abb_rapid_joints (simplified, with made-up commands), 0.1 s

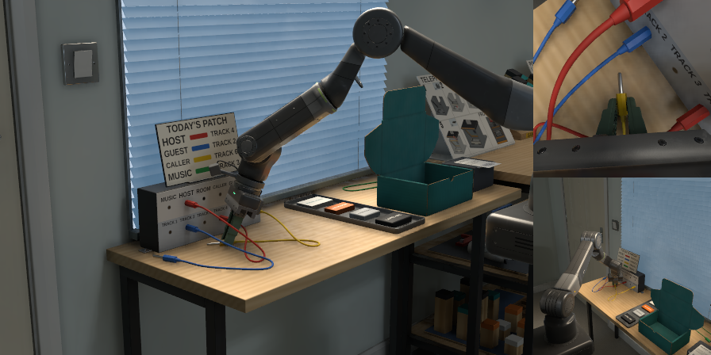R joints -38 71 53 16 36 -38, 648 426 15, 16 34 -93, 90 -44 0, 13. Torso joints 438. Base. Camera -649 1479 552, 72 -65 -23, -67 -74 -1
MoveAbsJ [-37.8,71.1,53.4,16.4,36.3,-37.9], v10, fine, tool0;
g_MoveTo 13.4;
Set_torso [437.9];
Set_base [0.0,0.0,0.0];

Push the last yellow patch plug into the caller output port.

MoveAbsJ [-38.1,69.5,54.9,15.1,36.0,-34.5], v80, fine, tool0;
g_MoveTo 0.0;
Set_base [0.1,0.0,0.0];
